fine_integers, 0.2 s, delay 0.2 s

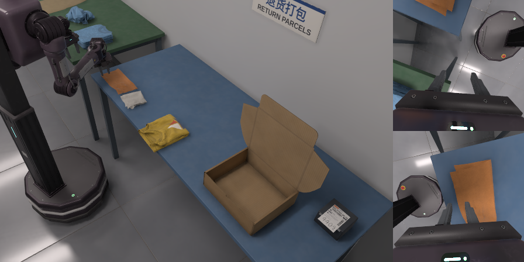R 425 -69 879, 11 5 -99, 91 -41 8, 30. L 404 186 919, 7 -5 -100, -100 0 -7, 60. Base. Camera -608 -1486 2042, 59 41 -70, 60 -80 4
42475,-6949,87946,26211,16894,1787,3032,40359,18602,91858,-22096,22072,-1387,6022,0,0,0

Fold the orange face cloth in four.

45105,-6659,87613,27821,13253,2047,3032,40460,18878,92209,-22097,22064,-1391,6022,9,2,0
